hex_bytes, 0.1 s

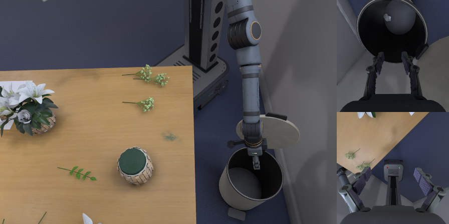R -378 300 579, 0 100 0, -68 0 73, 106. L 300 926 305, 26 94 -21, 13 19 97, 48. Camera 1354, -7 85 52, 100 8 0

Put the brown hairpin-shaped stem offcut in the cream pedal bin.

8008008008008008000018047FE7F58008008008C6
